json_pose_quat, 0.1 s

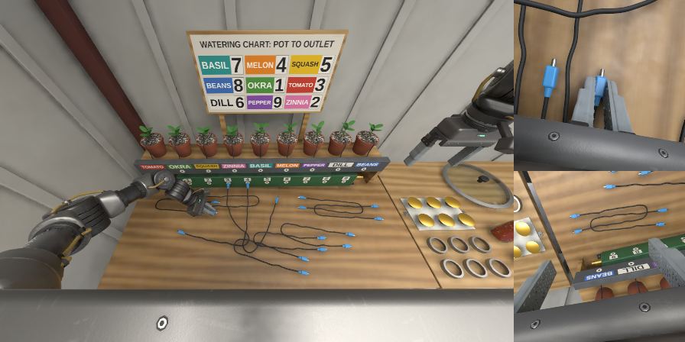R 427 -467 441, 0 0 -100, 0 100 0, 110. L 478 215 18, -4 -48 -87, -100 9 0, 12. Base. Head 0 52. Camera 125 0 782, 62 0 -79, 0 -100 0
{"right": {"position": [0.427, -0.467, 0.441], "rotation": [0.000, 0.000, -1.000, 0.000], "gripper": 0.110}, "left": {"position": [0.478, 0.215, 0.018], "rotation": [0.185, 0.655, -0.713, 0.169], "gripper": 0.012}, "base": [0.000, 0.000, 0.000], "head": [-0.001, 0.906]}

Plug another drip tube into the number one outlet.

{"left": {"position": [0.478, 0.215, 0.022], "gripper": 0.000}}
